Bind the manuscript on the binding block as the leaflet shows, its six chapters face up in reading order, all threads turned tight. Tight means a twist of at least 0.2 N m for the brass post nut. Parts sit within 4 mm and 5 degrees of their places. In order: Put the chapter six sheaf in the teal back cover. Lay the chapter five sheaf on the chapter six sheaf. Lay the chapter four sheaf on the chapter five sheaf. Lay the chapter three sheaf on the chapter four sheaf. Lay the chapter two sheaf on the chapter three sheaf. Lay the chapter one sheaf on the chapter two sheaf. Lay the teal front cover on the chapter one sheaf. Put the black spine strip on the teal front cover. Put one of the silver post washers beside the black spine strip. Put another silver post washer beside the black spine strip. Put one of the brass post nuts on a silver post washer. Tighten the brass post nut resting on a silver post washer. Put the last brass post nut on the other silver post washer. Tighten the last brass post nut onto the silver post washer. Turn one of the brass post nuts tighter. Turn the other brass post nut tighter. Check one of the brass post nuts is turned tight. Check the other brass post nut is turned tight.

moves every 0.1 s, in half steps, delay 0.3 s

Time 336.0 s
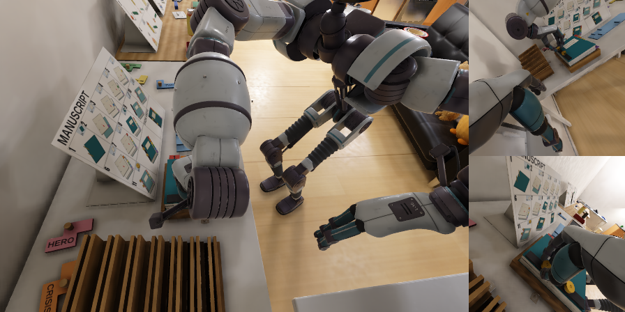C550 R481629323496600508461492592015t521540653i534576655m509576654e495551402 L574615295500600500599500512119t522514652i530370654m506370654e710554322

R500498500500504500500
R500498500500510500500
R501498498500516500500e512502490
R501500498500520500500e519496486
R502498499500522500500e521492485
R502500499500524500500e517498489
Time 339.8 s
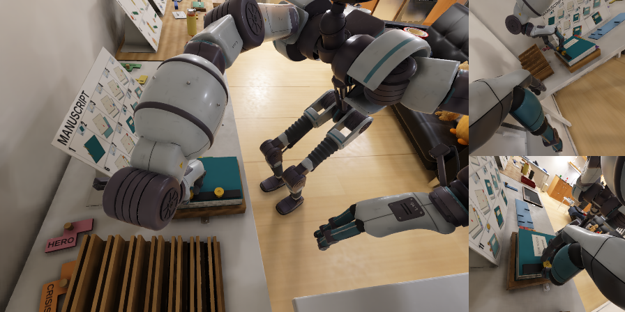C550 R480629323502600507539493592012t518542652i534573654m508576654e504553394 L574615295500600500599500512119t522514652i530370654m506370654e710555322

hold
hold
hold
R500500500500500500500
hold
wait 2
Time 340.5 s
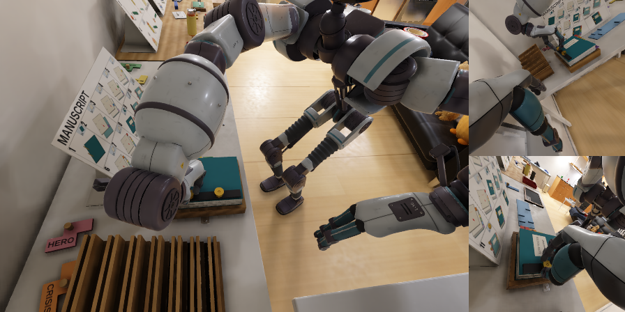C550 R480629323502600507537493593013t520542652i534573654m508576654e505553394 L574615295500600500599500512119t522514652i530370654m506370654e710555322

Rt496521492i497483493m500481491
Rt488514494i498487495m501485494
hold
Rt492512494i498489496m500486494
Rt491500499i499497498m500493496
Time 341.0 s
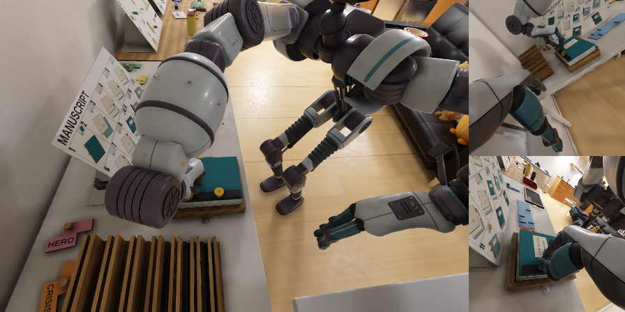C550 R480629324502600507537493593000t537557648i533571654m507574654e504553395 L574615295500600500599500512119t522514652i530370654m506370654e710555322

Rt490482504i500509501m500504499
Rt489472505i500515501m501510500
Rt488470505i501516501m501510500
Rt486477503i501509501m501508500
Rt493494500i500502500m500502500
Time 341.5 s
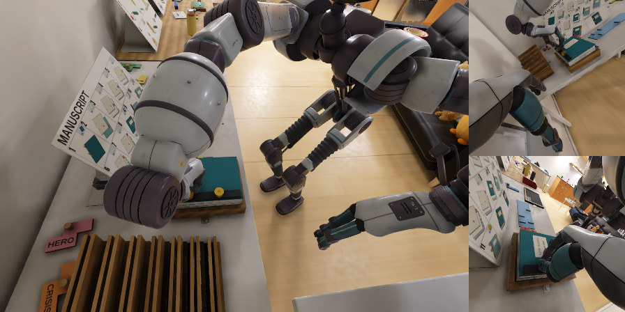C550 R480628323502600507538493592014t532545650i533579654m509580654e504553395 L574615295500600500599500512119t522514652i530370654m506370654e710555322

Rt497502500i500499500
Rt501505500
Ri500499500m500499500
Rt501502500
Rt500502500i500499500
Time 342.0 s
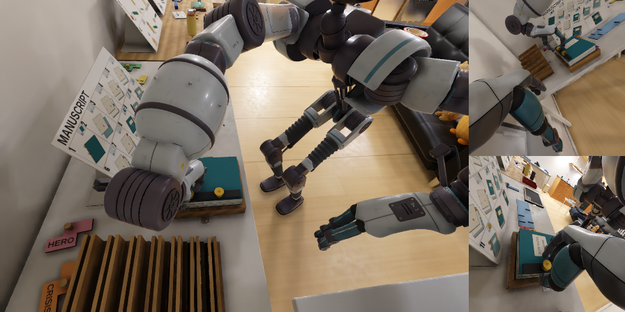C550 R480629323502600507538493592039t521527653i534587655m509586654e505553394 L574615295500600500599500512119t522514652i530370654m506370654e710555322

hold
R502494501500502500500t500500501
R507480502502506499500e515482495
R513468502501500498500
R519472501499488498500
R523486501498478501500e498470513
R528496502498470501500t500500499e492472517
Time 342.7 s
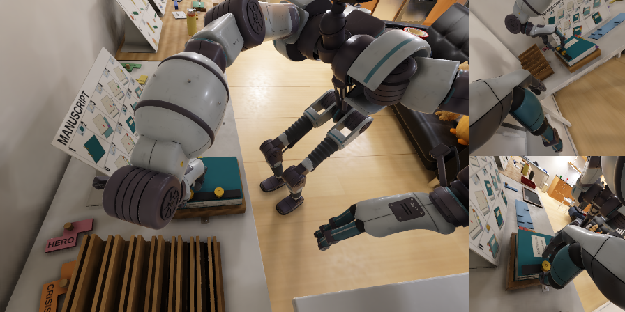C550 R481626323503600507540492591035t521530654i534585655m509585654e506550394 L574616295500600500599500512119t522514652i530370654m506370654e710555322

R530498504496466501500e489470518
R532498503496464501500e483478520
R534498502498464499500e477490521
R532500503498464499500e473498523
R532502503496464499500e471500523
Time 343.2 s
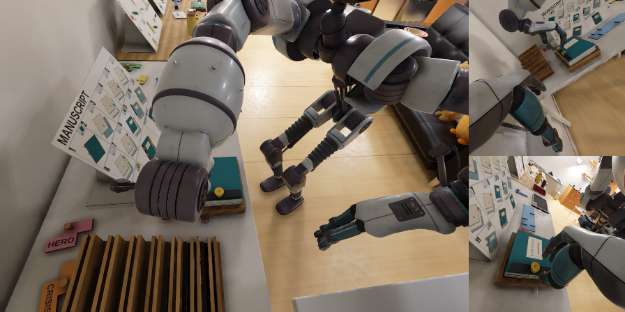C550 R487623324501600506519494598035t521530653i534585655m509585654e505543397 L574616295500600500599500512119t522514652i530370654m506370654e710554322

R530500504496464499500e473500521
R528498504498468499500e476504518
R526500503498472499500e479510513
R521504502499476498500e479518513
R517506501499482498500e482518510
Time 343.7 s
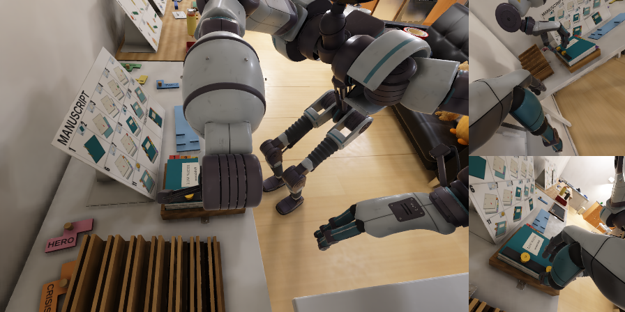C550 R496623325500600502485498599035t521530653i534585655m509585654e499541403 L574615295500600500599500512119t522514652i530370654m506370654e710555322

R513508500500488500500e489514505
Re494510502
hold
hold
R498500501502498499500
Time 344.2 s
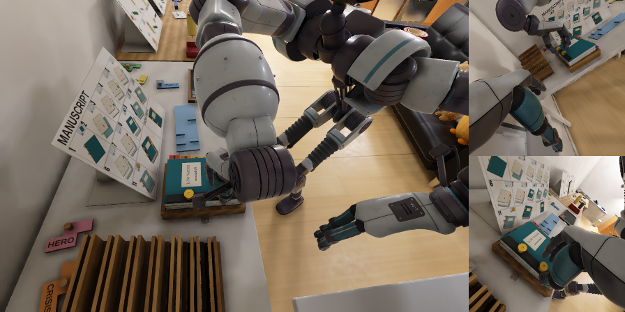C550 R502624325501600501464499593035t521530653i534585655m509585654e494545405 L574615295500600500599500512119t522514652i530370654m506370654e710554322

R499502502504498501500e499512496
R501502502505498503500
R500504500506498505500
R498504501507498504500e518490490
R500506500507498502500
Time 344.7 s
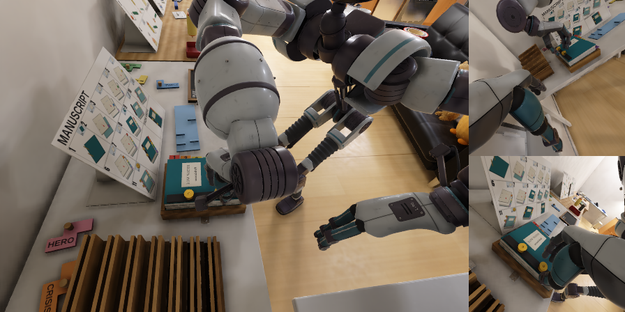C550 R501624326500600503463497593035t521530653i534585655m509585654e494547405 L574615295500600500599500512119t522514652i530370654m506370654e710555322

R500508500
R500516500
R498518501
R500516500
hold
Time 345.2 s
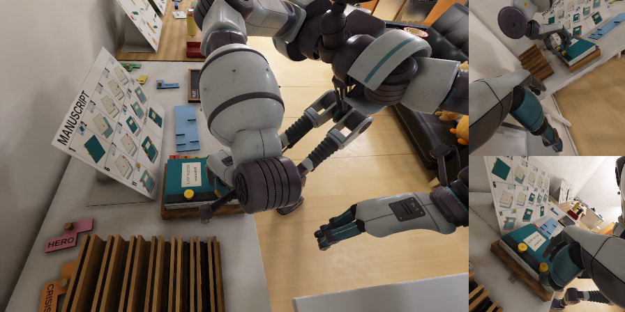C550 R501626326498600508462492592035t521530653i534585655m509585654e496547402 L574615295500600500599500512119t522514652i530370654m506370654e710555322

hold
R500500500
hold
hold
hold
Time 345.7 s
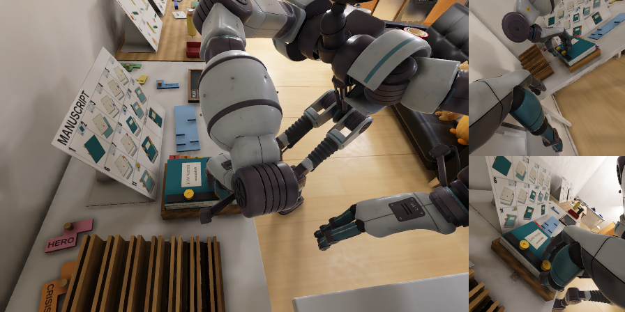C550 R501629326498600508462492592035t521530653i534585655m509585654e496548402 L574615295500600500599500512119t522514652i530370654m506370654e710555322

Rt500503500i500496500m500497500
Rt500504500i500494500m500495500
Ri500494500
Rt500503500i500494499m500495500
Rt500503500i500494499m500495500
Rt500503500i500495500m500495500
Rt500503500i500501500m500501500
Rt500504500m500501500
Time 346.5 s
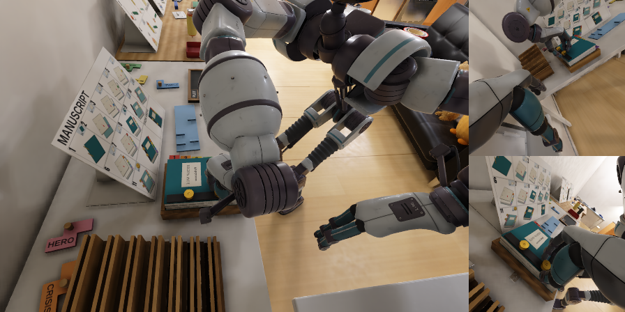C550 R501629326498600508462492592025t521534653i534579655m509580654e496548402 L574615295500600500599500512119t522514652i530370654m506370654e710555322

Rt500504500
Rt500504500
Rt500504499i499498500m500497499
Rt501515495i499491497m499491496
Rt503526490i498486495m499486494
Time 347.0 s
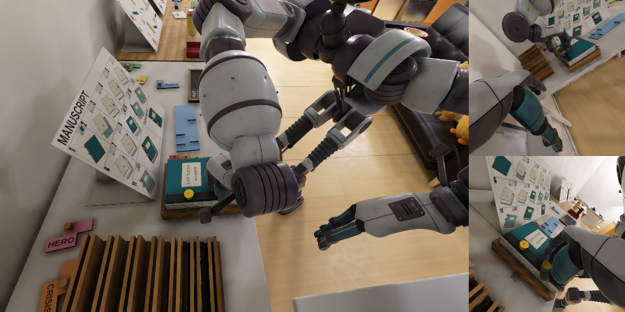C550 R501629326498600508462492592020t522538653i534578654m509579655e496548402 L574615295500600500599500512119t522514652i530370654m506370654e710555322

Rt503529489i498485495m499485494
Rt503529489
Rt502528489
hold
Ri497485495
R498500501500498500500
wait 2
R500500500500506500500
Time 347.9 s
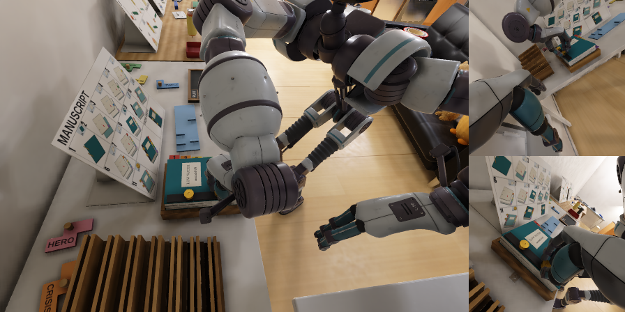C550 R501629326498600508462492592014t522542652i534576654m508575654e496548402 L574615295500600500599500512119t522514652i530370654m506370654e710555322

R500500500500514500500
R498500501500518500500e505500496
R499500502500520500500
R501500502501522502500e507502494
R501500502500522500500
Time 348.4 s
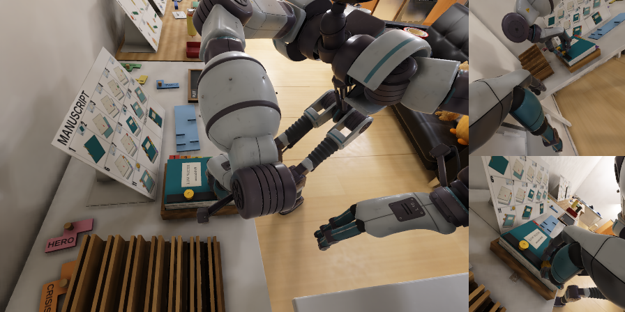C550 R501629326498600508467492594013t522542652i534576654m508575654e496549402 L574615295500600500599500512119t522514652i530370654m506370654e710555322

R501500502500522500500e507498494
R501500502500524500500
R502500501500524500500
R502500501500522500500e501504498
R502500501500522500500t509528489i498488495
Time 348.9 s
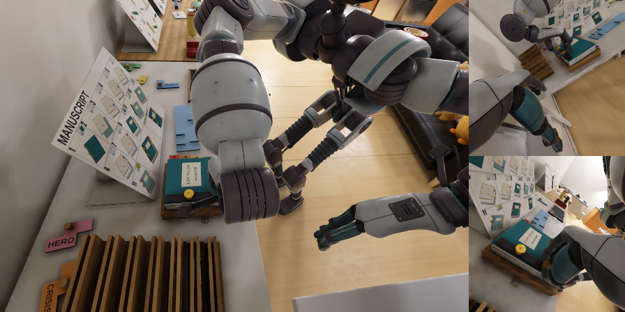C550 R501629326499600508486492599013t518542652i534574654m508575654e498549401 L574616295500600500599500512119t522514652i530370654m506370654e710554322

R502500501500524500500
R502500501499524498500
R502498501499522498500t512528489i497489496
R504498501500518500500
R504500501500514500500
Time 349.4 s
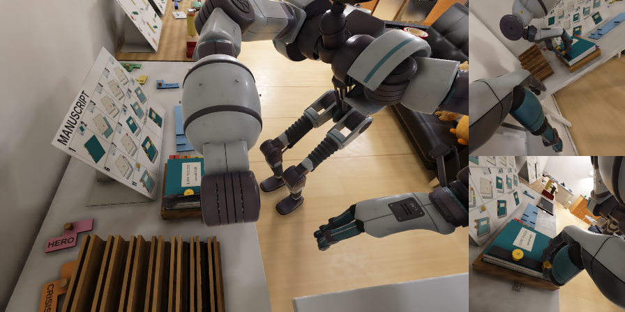C550 R500629326500600508507492599012t516542652i535573653m509576654e498551400 L574616295500600500599500512119t522514652i530370654m506370654e710555322

R502500499500494500500
Rt515528489m499485493
R502498501
hold
hold
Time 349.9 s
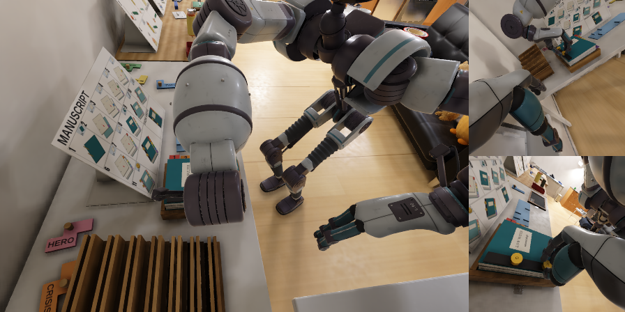C550 R500629326501600508514492599012t515543651i535573653m509577654e497552400 L574615295500600500599500512119t522514652i530370654m506370654e710555322

R504500501500514500500t515528489
R505500503500522500500
R505500503499518498500
Rt517528489i496488496
hold
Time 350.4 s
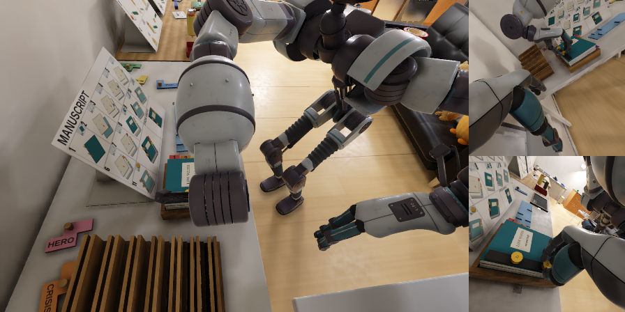C550 R500629326501600508517492598012t516543652i535573653m508577654e497552400 L574616295500600500599500512119t522514652i530370654m506370654e710555322

hold
R507500502500506500500t518529488e492510502
R507500502500510500500
hold
hold
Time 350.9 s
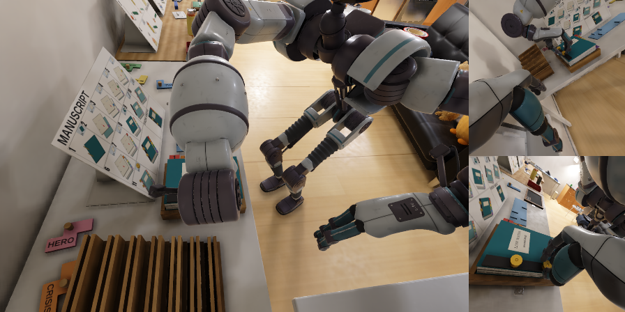C550 R500629326502600508524492597012t516542652i535573654m508577654e496553401 L574616295500600500599500512119t522514652i530370654m506370654e710555322

Rt520530488i496489495m499484493
hold
hold
hold
Rt500524491i498488496m500481492
Rt489515494i499490497m501486494
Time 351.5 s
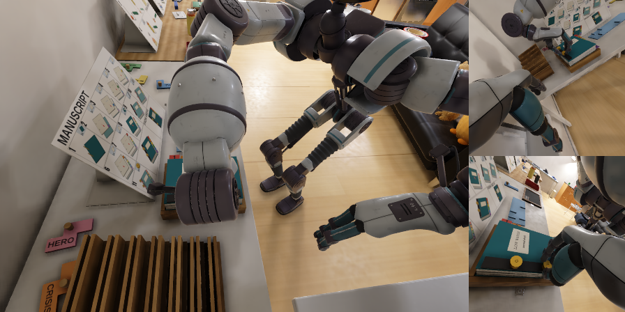C550 R500629326502600507526492596013t517541652i534572653m508577654e495554401 L574616295500600500599500512119t522514652i530370654m506370654e710554322

hold
R506502492499502498500t488513495i498487496m500487494
hold
Ri498485495m498486494
Rt488513494m498485493
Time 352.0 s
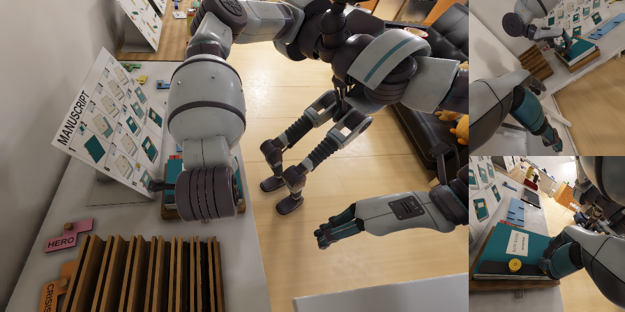C550 R500628327502600508528492596000t538559647i533572653m509572653e494554402 L574615295500600500599500512119t522514652i530370654m506370654e710554322

Rm499485493
Rt488514494
R501502498500500500500
Ri498484495m499485493
Ri498484494m499485493
Rt489515493
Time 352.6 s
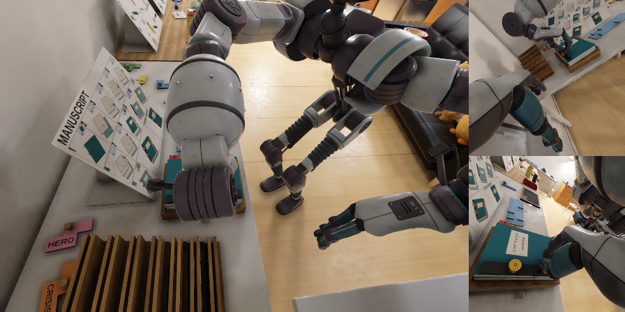C550 R500628327502600508528492596000t538560647i533572654m509572654e494554402 L574615295500600500599500512119t522514652i530370654m506370654e710554322

Rt492515493i498483494
Rt490509496i498489496m499490495
Rt488490502i499502499m499502498
Rt489473504i500512500m500512500
Rt488470505i501513501m500514501
Rt485465506i501511501m500513501
Rt484474503m500505500
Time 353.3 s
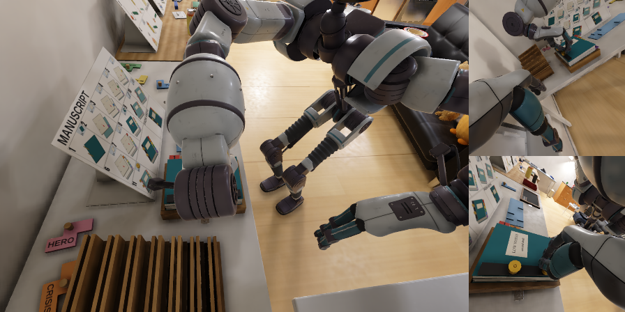C550 R500628328502600508529492595000t535557647i533575654m509574653e493554402 L574615295500600500599500512119t522514652i530370654m506370654e710554322

Rt492491501i500501500m500501500
Rt499503500
Rt503509500
hold
hold
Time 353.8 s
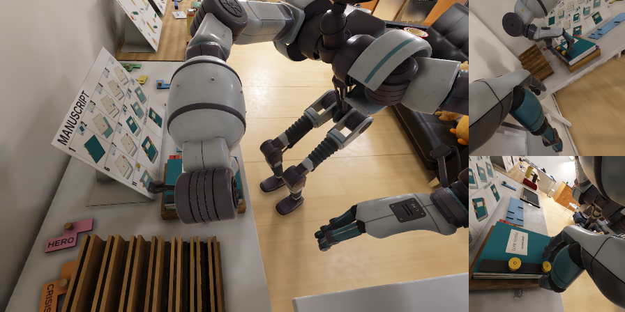C550 R500628327502600508528492596044t518522653i534586655m509586654e494554402 L574616295500600500599500512119t522514652i530370654m506370654e710554322

hold
R503480497t501499500i500501500m500501500e512480497
R507460496t501495500i500505500m500505500e520462496
R509442503t500492500i500508500m500508500e516448506
R513438515t500490500i500510500m500510500e507444517
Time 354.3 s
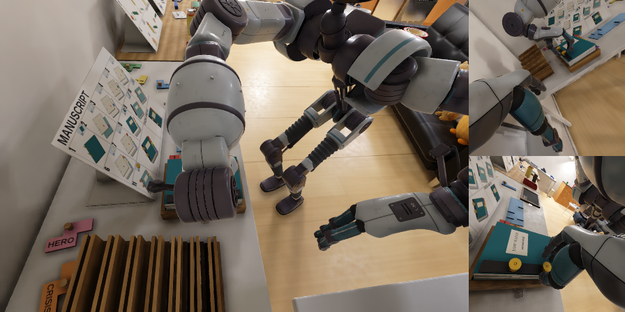C550 R500628327502600508528492596035t521530653i534586655m509585654e494554402 L574616295500600500599500512119t522514652i530370654m506370654e710554322

R516434533t500489500i500511500m500511500e489442534
R524436547499500498500t500489500i500510499m500510500e472450548
R526438553t500493500e470454553
R525442549i500503500e477458549
R523450541e482468539
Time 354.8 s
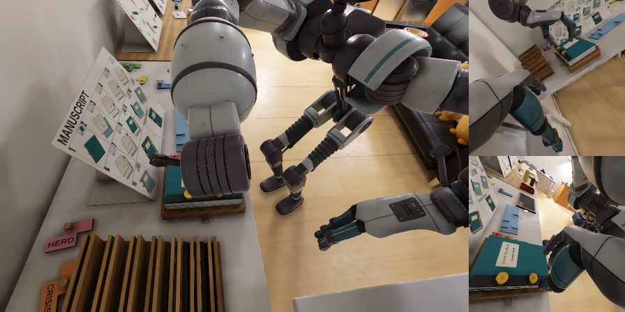C550 R505611333502600507528493596063t521516653i534600655m509600654e494538408 L574616295500600500599500512119t522514652i530370654m506370654e710554322

R521458535e486474531
R516468526e491480526
R510476520
R505488511
hold
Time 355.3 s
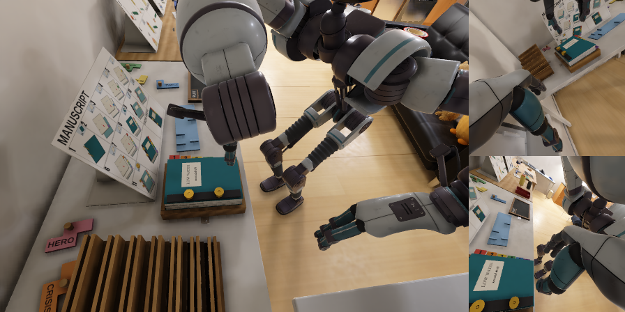C550 R510598343502600507528493596070t521513653i534603655m509603654e490530418 L574615295500600500599500512119t522514652i530370654m506370654e710555322

hold
R500500500
hold
hold
hold
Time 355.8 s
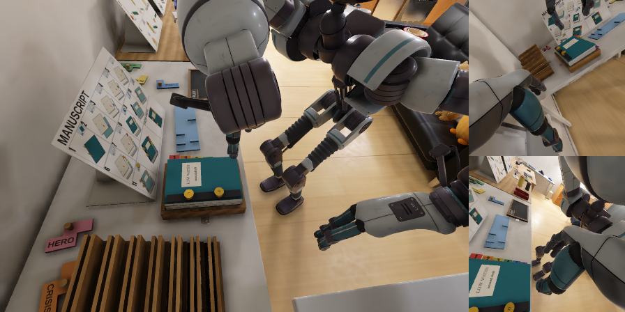C550 R511596345503600507528492596070t521513653i534603655m509603654e489528420 L574615295500600500599500512119t522514652i530370654m506370654e710555322

hold
hold
hold
hold
hold
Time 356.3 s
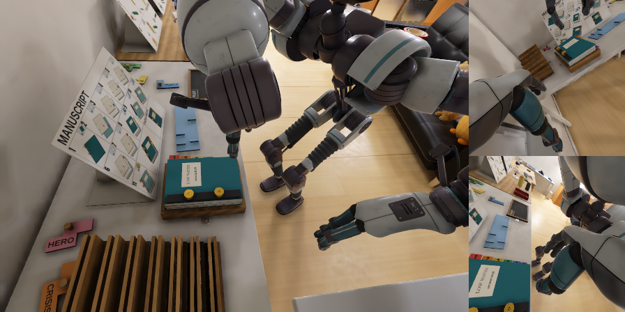C550 R511596345503600508528492596070t521513653i534603655m509603654e489528420 L574615295500600500599500512119t522514652i530370654m506370654e710555322

hold
